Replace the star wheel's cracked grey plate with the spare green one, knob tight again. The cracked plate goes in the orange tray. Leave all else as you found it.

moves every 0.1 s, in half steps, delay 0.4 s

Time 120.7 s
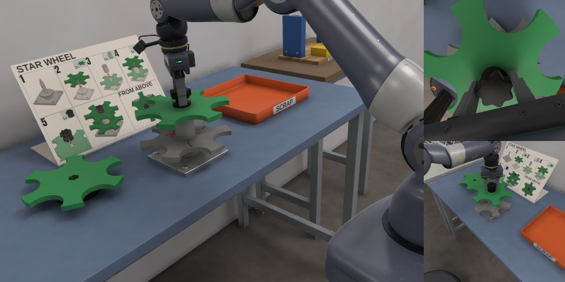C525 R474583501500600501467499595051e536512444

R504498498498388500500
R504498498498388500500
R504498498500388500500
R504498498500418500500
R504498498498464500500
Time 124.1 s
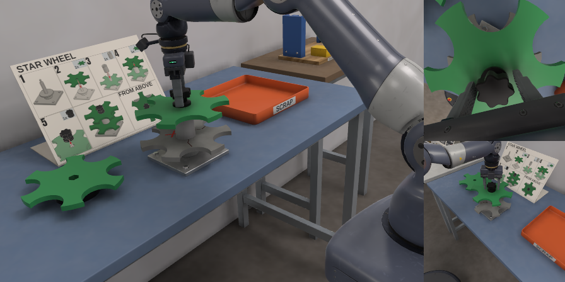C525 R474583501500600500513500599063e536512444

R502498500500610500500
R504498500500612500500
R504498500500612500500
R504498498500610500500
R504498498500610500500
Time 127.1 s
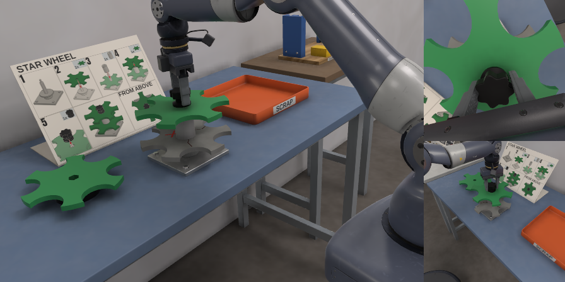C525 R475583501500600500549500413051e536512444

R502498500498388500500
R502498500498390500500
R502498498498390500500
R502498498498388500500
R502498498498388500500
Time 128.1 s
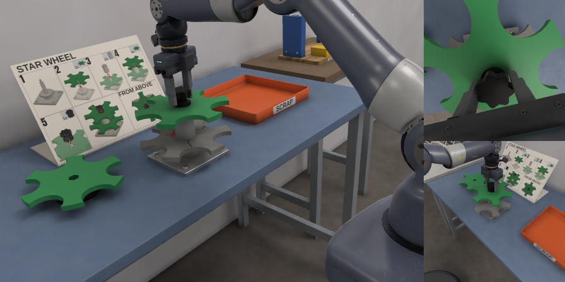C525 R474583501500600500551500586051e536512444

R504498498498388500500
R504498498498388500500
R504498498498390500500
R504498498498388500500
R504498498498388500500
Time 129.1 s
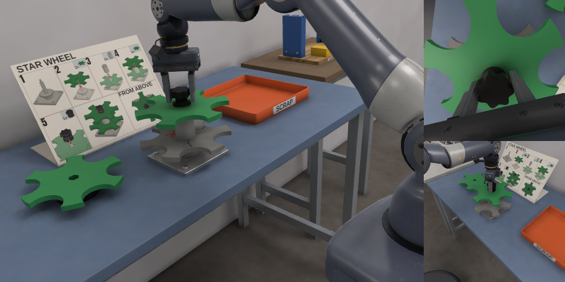C525 R474583501499600500400499503051e536511444

hold
R504498498500500500512
hold
hold
R502498500
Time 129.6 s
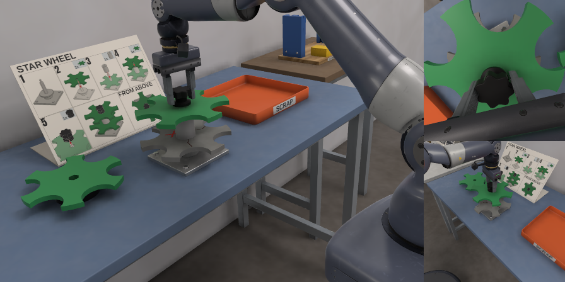C525 R474583501499600500417499444051e536511444

R502498500500506500500
R502498500500542500500
R500498500500584500500
R500498498500606500500
R500498498500612500500
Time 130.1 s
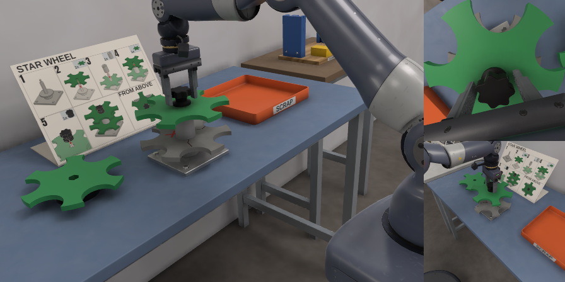C525 R475583501500600500417500444063e536511444

R502498500500612500500
R502498500500612500500
R502498500500610500500
R500498500500610500500
R502498500500612500500
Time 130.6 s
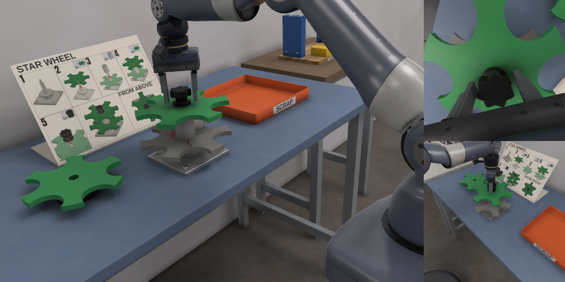C525 R474583501500600500401500513063e536511444

R502500500500612500500
R502498500500610500500
R502498500500612500500
R504498500500612500500
R504498500500610500500
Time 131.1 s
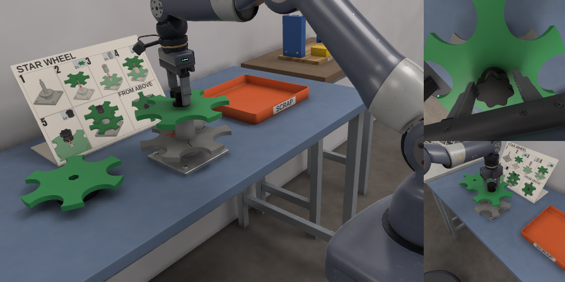C525 R474583501500600500462500593063e536512444

R504498500500610500500
R504500500500612500500
R504498500500612500500
R504498500500610500500
R504498500500610500500
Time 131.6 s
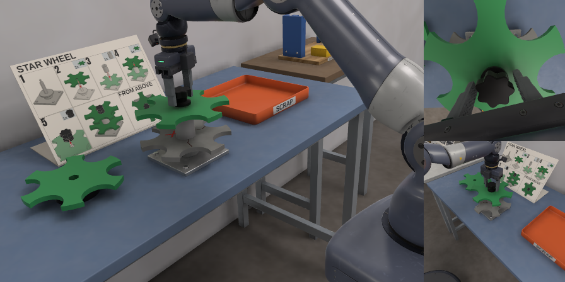C525 R474583501500600500560500580063e536512444

R504498498500612500500
R504498498500612500500
R504498498500612500500
R504498498500610500500
R502498498500612500500
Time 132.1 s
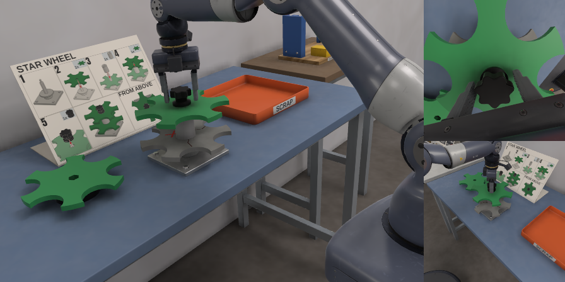C525 R475583502501600500599499488063e536512445

R502498498502612500500
R502500498502610500500
R502498498500610500500
R502498498500606500500
R502498498500570500500
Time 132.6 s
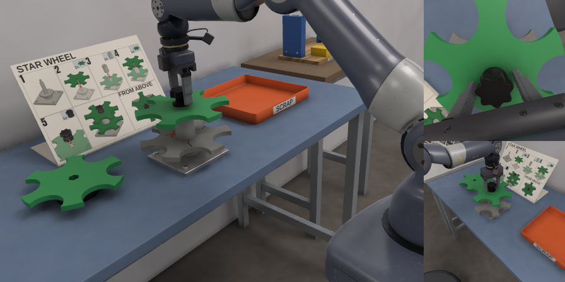C525 R475583501500600499540499408063e536512445

R502498498500526500500
R502498500500504500500
R502498500500500500460
R502498498500500500460
R502498498500500500460
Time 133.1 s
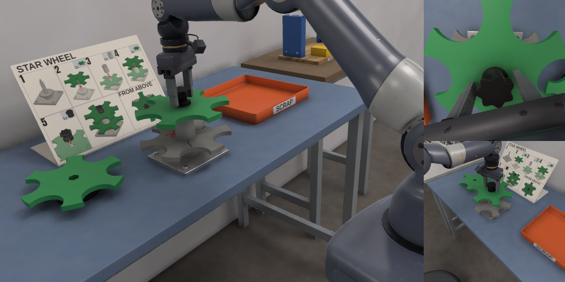C525 R475583501500600499451499413063e536512444

R502498498500500500460
R504498500500494500490
R504498500500460500490
R504498500500420502490
R504498500500398502500
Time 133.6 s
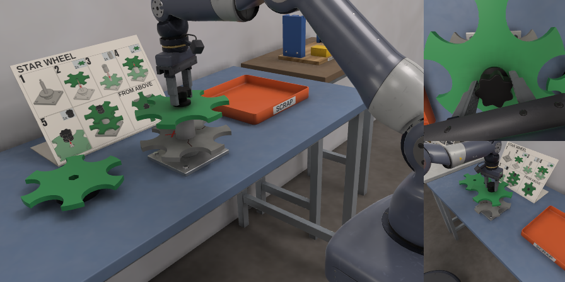C525 R475583501500600499449499414051e536512444

R504498500500394502500
R502498500500392502500
R502498500500392502500
R502498500500394502500
R502498500500394500500
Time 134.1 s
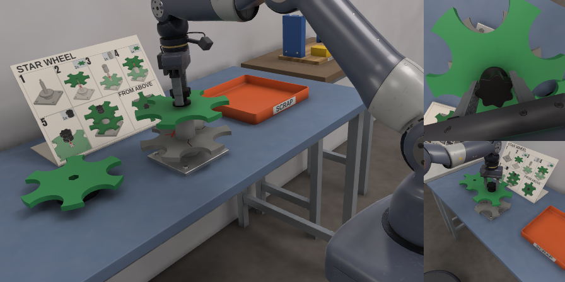C525 R475583501500600500497500400051e536512444

R502498500498394500500
R502498500498394500500
R502498500498394500500
R502498500498392500500
R502498498498392500500
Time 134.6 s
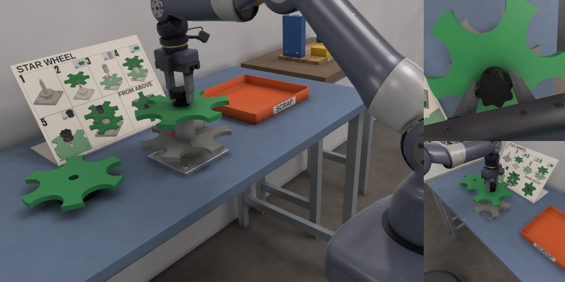C525 R475583501500600500583500444051e536512444

R502498498498394500500
R502498498498394500500
R502496498500394500500
R502496498500394500500
R502494498498394500500
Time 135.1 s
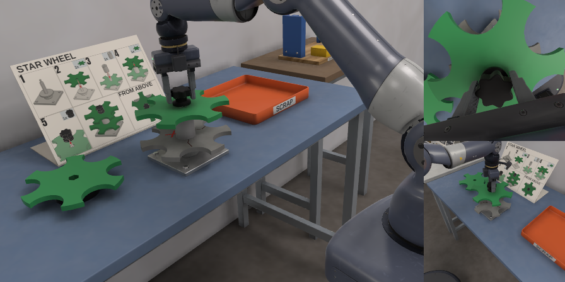C525 R474582502500600500592500539051e536512444

R502494498498394500500
R502494498500398502500
R504496498500432502500
hold
R502498500500496500500
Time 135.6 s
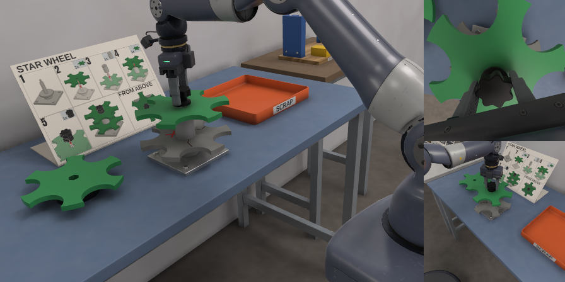C525 R474582501500600500517500599051e536512444

hold
hold
R502478498
R504458498500502500500
R512446503500508500500
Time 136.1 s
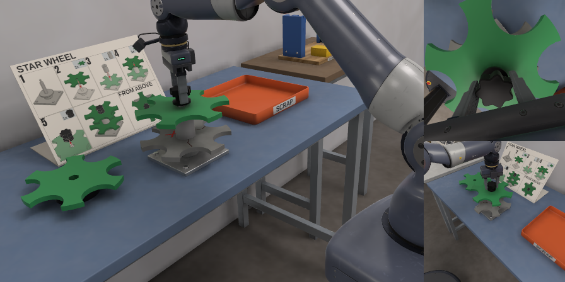C525 R474582501500600500468500595051e536512444

R522446509500516500500
R545450522500526500500
R568462533500532500500
R582480540500536500500
R584496542500538500500
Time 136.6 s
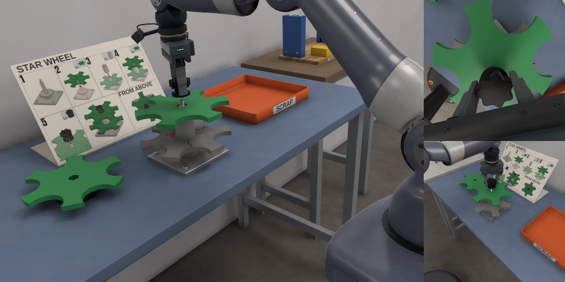C525 R475575501500600500470500595051e537511444

R584510542500536500500
R582522540500536498500
R578536538500538498500
R572548536500536500500
R565558531500536500500
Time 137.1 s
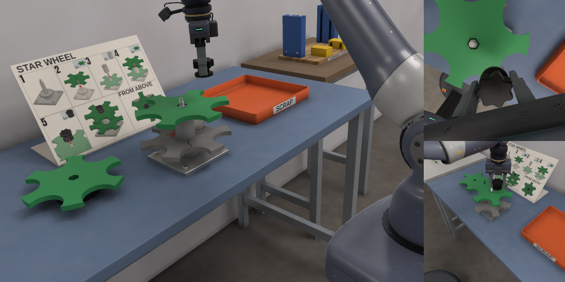C525 R492567510499600500500500600051e547505445

R559566527500538500500
R547574522500536500500
R541580518502536500500
R531582514502536500500
R526586509500536500500
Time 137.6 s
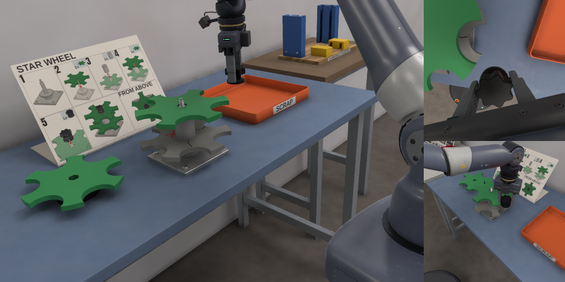C525 R512579521500600500534500594051e555504450

R518588509500536500500
R512584505500534500500
R508568500502526500500
R504554498502520500500
R502538498
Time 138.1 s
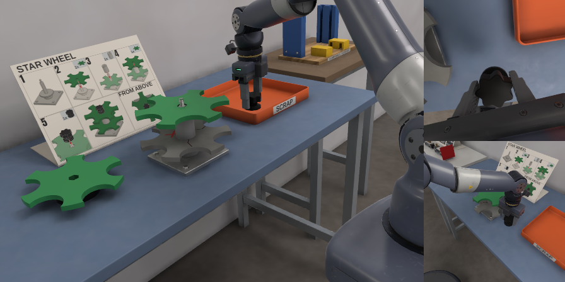C525 R522601526500600500564500577051e557508457

R502530498
R502514498500500500500
hold
hold
hold
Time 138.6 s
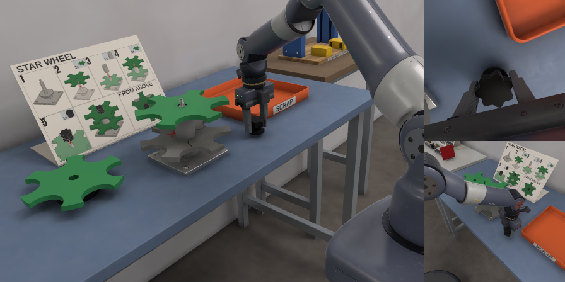C525 R523619526500600500579500561051e555515462

hold
R498498498
hold
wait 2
R502498500500500500521
hold
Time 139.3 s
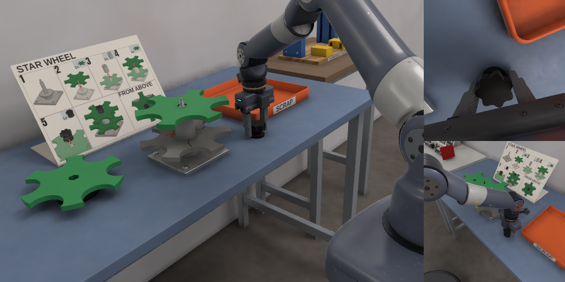C525 R523621526500600500579500561051e555516463

hold
hold
hold
hold
hold
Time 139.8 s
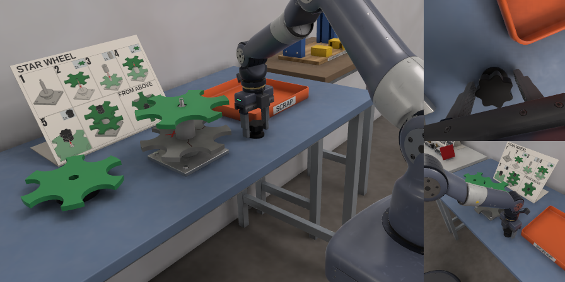C525 R523621526500600500579500561070e555516463

hold
R500476498
R502452496
R505432484504500504500
R507426470506498506500
R508424450510496508500
R507430434512496509500
R502436422512496509500
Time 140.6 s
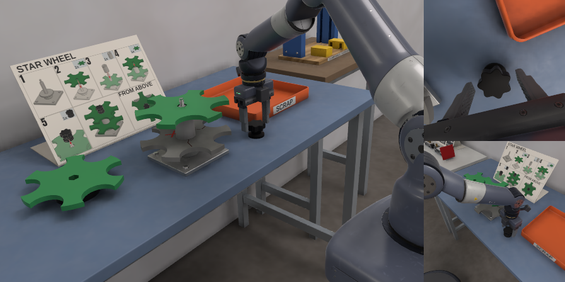C525 R523614526500600500579500561072e555514461

R494440420510496508500
R482442421509494510500
R470446424509494510500
R454450428509496510500
R439454435510496508500
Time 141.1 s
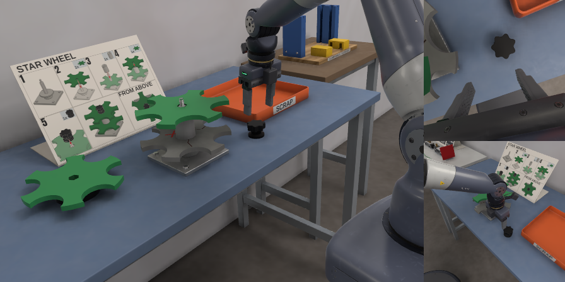C525 R524596510492599510577500564072e563495443

R425460444510496508500
R416468456509496510500
R415480470509496510500
R423492480510496508500
R442504491508496506500
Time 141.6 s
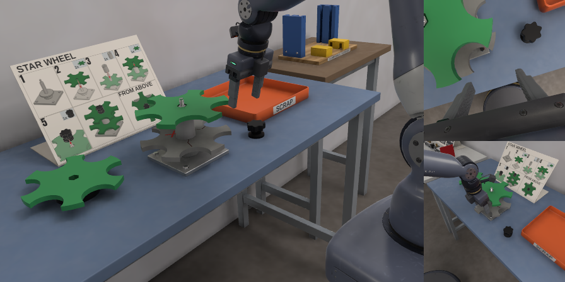C525 R512582491483597519574500567072e568485422

R464510496504498506500
R486510499
hold
hold
hold
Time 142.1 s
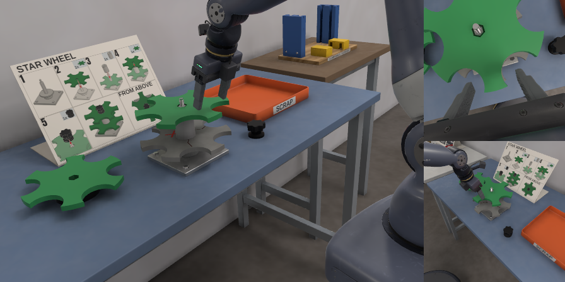C525 R492579485475593527572499569072e563485419

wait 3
R504500502
hold
R502498500
hold
R502500498
